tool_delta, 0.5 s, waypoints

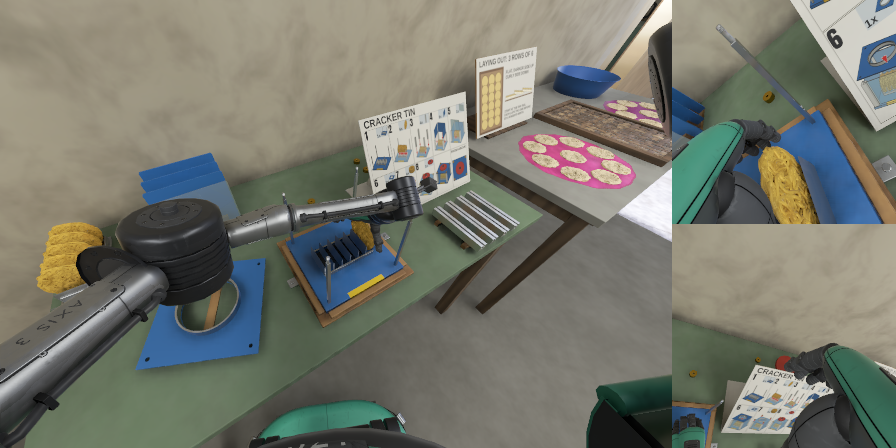R 73 -7 398, 0 100 0, -12 0 99, 96, tips 15 -12 123, 21 106 124, 4 106 125, -13 107 122, -28 104 102. L 70 469 402, -1 100 0, 58 0 -81, 96, tips 15 20 119, 22 -112 121, 4 -112 122, -13 -113 118, -27 -105 102. Base. Head -7 42. Camera 545, 1 74 67, 100 -1 0

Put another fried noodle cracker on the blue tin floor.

R500500500 L490496345500500497500t501498501i500499499m500500500r500500500l499495497 B500500500 E500499
